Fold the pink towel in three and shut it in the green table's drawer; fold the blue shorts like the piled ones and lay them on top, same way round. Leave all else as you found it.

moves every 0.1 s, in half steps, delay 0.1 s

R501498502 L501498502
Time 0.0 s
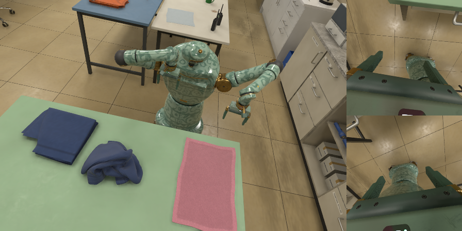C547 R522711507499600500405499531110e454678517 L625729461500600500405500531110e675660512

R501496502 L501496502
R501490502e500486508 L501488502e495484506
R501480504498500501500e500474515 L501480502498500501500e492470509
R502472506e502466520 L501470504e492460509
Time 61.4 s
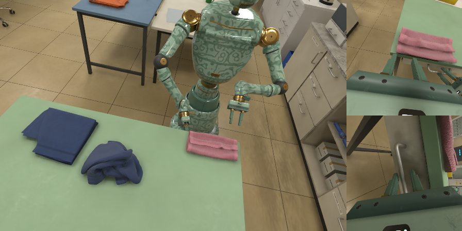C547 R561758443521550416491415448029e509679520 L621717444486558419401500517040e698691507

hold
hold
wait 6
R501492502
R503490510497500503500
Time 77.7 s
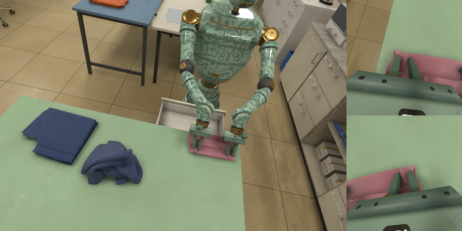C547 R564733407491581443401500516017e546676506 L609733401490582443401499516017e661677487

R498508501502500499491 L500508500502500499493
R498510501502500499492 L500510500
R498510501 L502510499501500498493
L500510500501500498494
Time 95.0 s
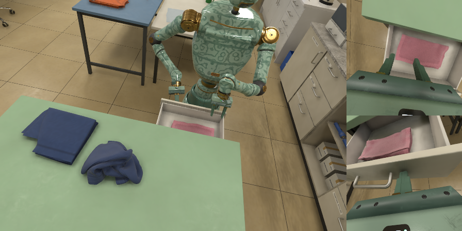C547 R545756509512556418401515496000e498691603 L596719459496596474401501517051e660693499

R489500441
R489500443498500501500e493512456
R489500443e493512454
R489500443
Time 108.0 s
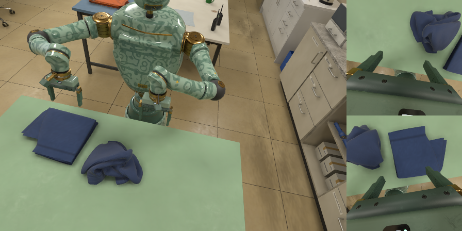C547 R408677420498599485401500516110e366643480 L504677403498599486401500517110e570649432

B523500502
B522500501
B520499501
B517499501
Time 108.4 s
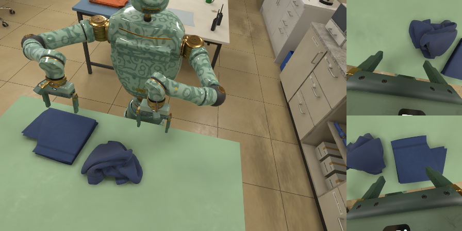C547 R407677409498599485401500515110e364643470 L503677393498599486401500517110e568649422

B514500501
B510500501
B506500501
hold
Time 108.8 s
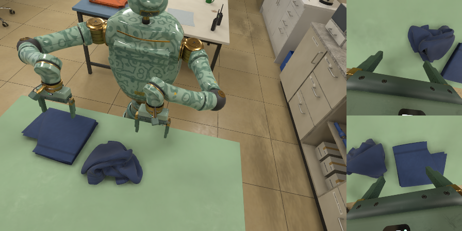C547 R406677403498599485401500515110e363643464 L502677387498599486401500516110e567649416

hold
hold
hold
hold
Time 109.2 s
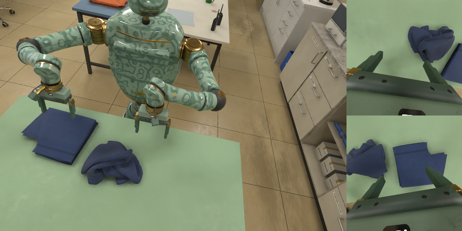C547 R406677403498599485401500515110e363643463 L502677387498599486401500516110e567649416

R513510480502500499500 L492510481
R527522457 L485520465502500499500
R532528447504500501500 L483528455504500499500
R532528447 L483528455504500499500
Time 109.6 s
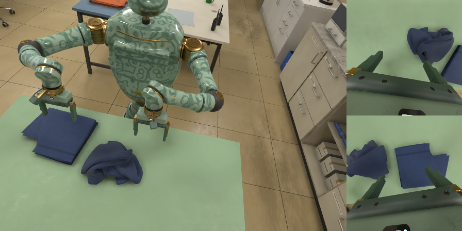C547 R409679398498599486401500515110e366645459 L501679383498599487401500516110e564651415

R531526449502500499500 L481526458502500499500e456528498
R531526449502500499500 L481526458502500499500
R531526449502500499500 L481528456
R533526449502500499500 L483526455502500499500
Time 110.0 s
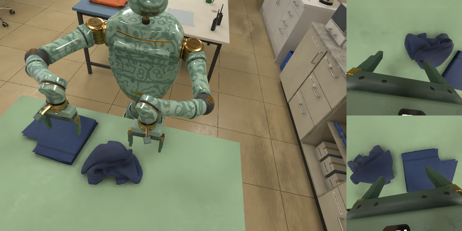C547 R415685386498599489401500515110e377648449 L497685373498599490401500516110e555656415

R533526449502500499500 L483526457
R531526449502500499500 L483526457500500500500
R531526449502500499500 L481526456502500499500
R530524452502502501500 L482524459
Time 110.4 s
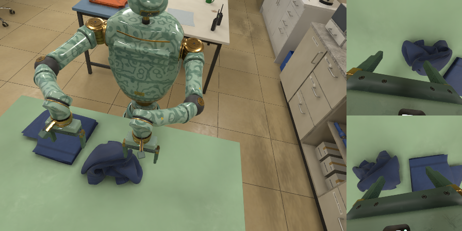C547 R422691375499600492401500516110e389650441 L493691363499600492401500516110e544658415

R518514470 L489514476500500500500
R507502490498500501500
hold
hold
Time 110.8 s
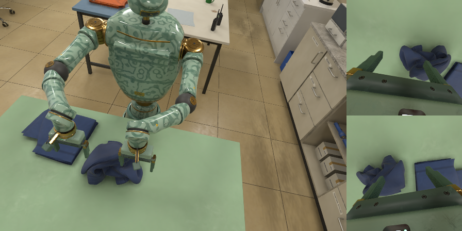C547 R426694368499600494401500516110e399650437 L490695357499600494401500516110e537656415

hold
hold
B501498500
B504493500
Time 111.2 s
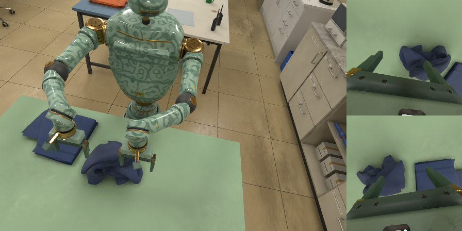C547 R426694368499600493401500516110e398650437 L490695357499600493401500516110e537656415

B509487500
B513481500
B516476500
B517474500
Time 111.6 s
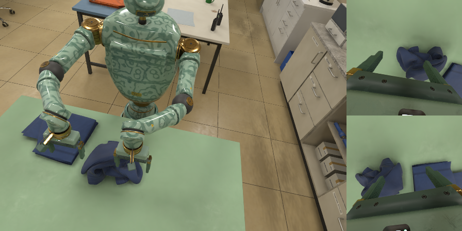C547 R421694365499600493401500516110e393650435 L485694355499600493401500516110e531656412

B517474500
B516476500
B514480500
B510486499
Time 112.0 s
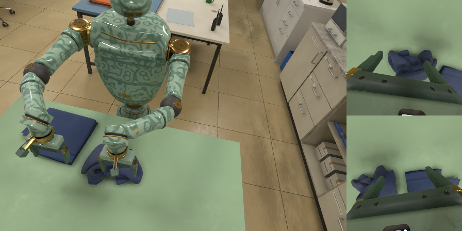C547 R408694360499600493401500516110e381650429 L473694350499600493401500516110e519656407

B505492499
hold
hold
hold
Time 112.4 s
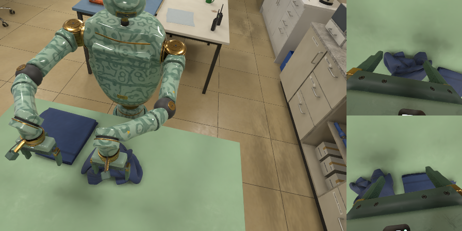C547 R404694358499600493401500516110e376650427 L468694347499600493401500516110e515656405

hold
hold
hold
hold
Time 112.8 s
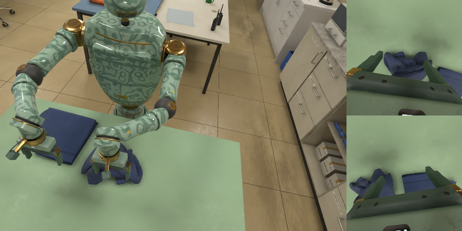C547 R404694358499600493401500516110e376650427 L468694348499600493401500516110e515656405

hold
L501500502500502500495
R501498510499500496500 L501506502500512500500
R500498521496500495500 L501512504502524499494
R499500525496498493500 L502514506501530498500
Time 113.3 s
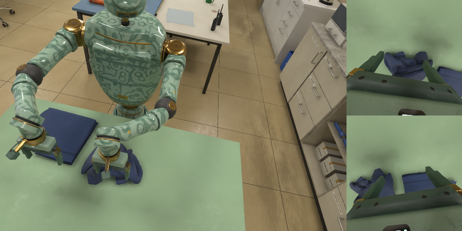C547 R404694359500600493401501516110e375651428 L468695348499600493402500520105e515657405

R501500525498498492500 L500516506501530498494
R502500527498500492500 L502516506502530499500
R501498525496500493500 L501516504502530499494
R499500525496498493500 L501514504502530499500
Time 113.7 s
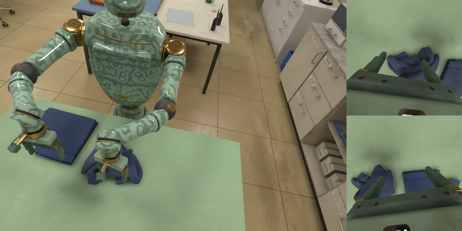C547 R404694364505599490401506516110e368653432 L468699349499600495409501541093e515659405

R501500525498498492500 L502514506502530499494
R501500525498500492500 L502516506500530500500
R501500525498500492500 L501516504499530498494
R499498525498498492500 L501514504501530498500
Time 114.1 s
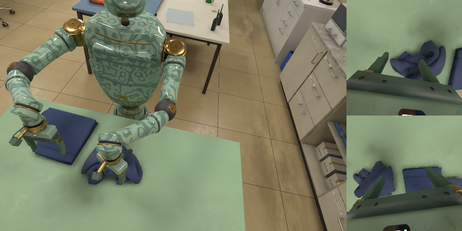C547 R404694369510599487402512515110e361655436 L469702349498600496421501561081e516661406

R499498525498498492500 L502514506502530499495
R502500527498498492500 L502516506502528499500
R504500526496500493500 L504516505502528499494
R501498525496500493500 L501514504501530498500
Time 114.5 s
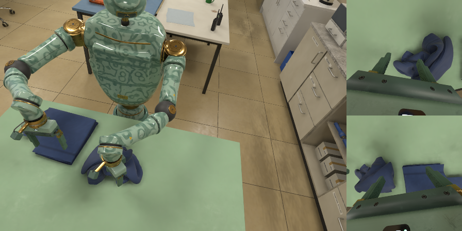C547 R404694375516598485402518513110e356657441 L469706350498600497436501577070e516663407

R499500525498498492500 L501514504501530498494
R501498525498498492500 L502514506502530499500
R501498525498500492500 L504516505502530499494
R501500525498500492500 L504516505500530500500
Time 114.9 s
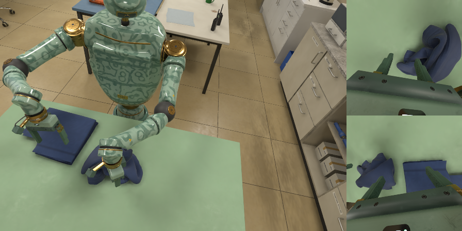C547 R404694380521596483403523512110e351659446 L469709351499600499455501589058e515665407

R501500525496498493500 L501514504500530500494
R501500525496498493500 L501514504501530498500
R501498525498498492500 L500514506501530498494
R499500525498500492500 L502516506502528499500
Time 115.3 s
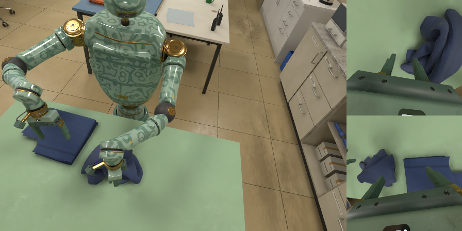C547 R404694385526594480405529510110e347661451 L470713351499600499477501597046e515666408

R500498523496500493500 L503514503502526499500
R502500514 L501508502500516500500
L501502502500506500500
hold
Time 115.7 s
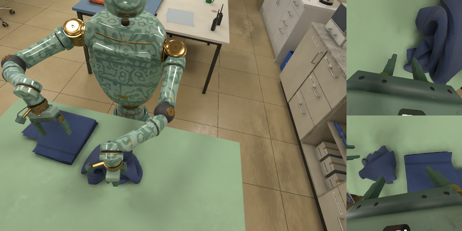C547 R404694389531593478406533509110e344662455 L470716352500600500495500600040e515668408

R500498500
hold
hold
hold
L501496502
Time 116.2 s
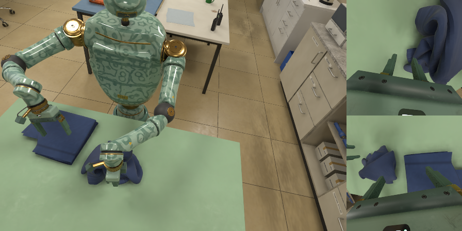C547 R404694389531593478406533509110e344662455 L470716352500600500495500600040e515668408

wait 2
L500500500
hold
L502508501
L506524500
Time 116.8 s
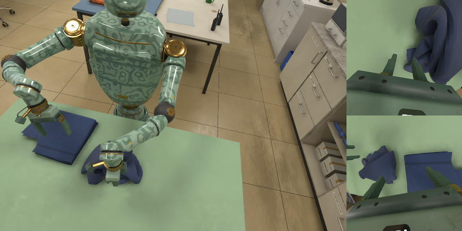C547 R404694389531593478406533509110e344662455 L470716352500600500495500600040e515668408

L509536502
L509538502
L511540501
L510538499
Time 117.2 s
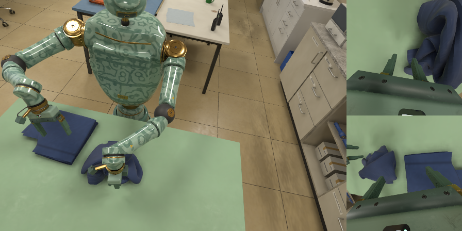C547 R404694389531593478406533509110e344662455 L471722352500600500495500600040e516670410

L508532506
L504520513
L501510518
L498508521
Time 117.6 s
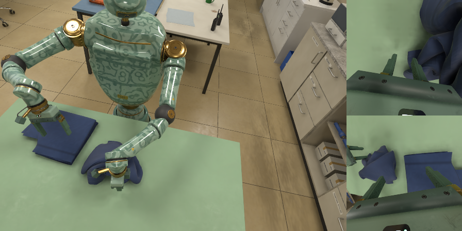C547 R404694389531593478406533509110e344662455 L473729353500600500495500600040e517674411

L499512517
L501516510499502498500
L500518506
L499518504500500500500
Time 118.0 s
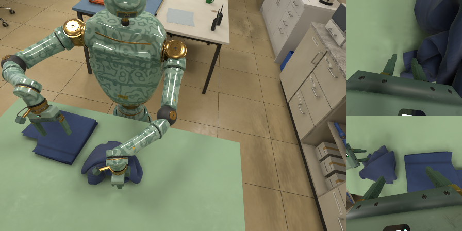C547 R404694389531593478406533509110e344662455 L473732357500600500495500600040e519677413

L499516502
hold
hold
hold
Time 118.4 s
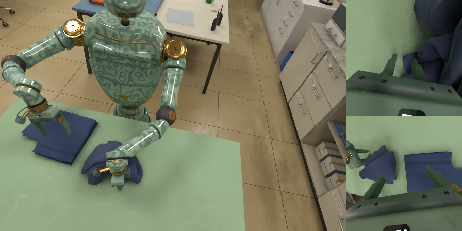C547 R404694389531593478406533509110e344662455 L473735357500600500495500600040e518678413

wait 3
L501500502
L501502502
L501504502
hold
L500502500
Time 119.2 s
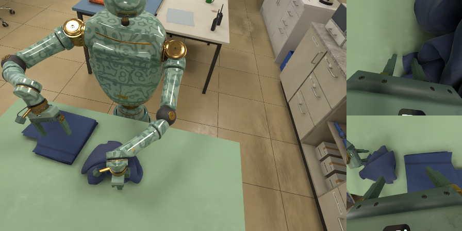C547 R404694389531593478406533509110e344662455 L473735357500600500495500600040e518678413

L500504500
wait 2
L501504502
hold
L501504502500500500495
hold
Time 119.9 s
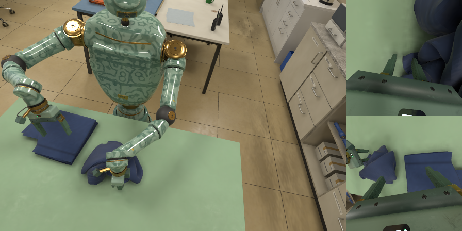C547 R404694389531593478406533509110e344662455 L472736357500600500495500600040e518678413

hold
L502506499
L502506499498500501495
L502504499
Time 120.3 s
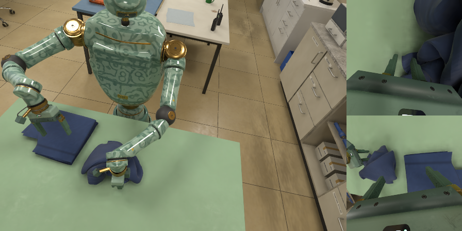C547 R404694389531593478406533509110e344662455 L472736357500600500495500600035e518678413

L502504499500500500495
hold
L502504499498500501493
hold
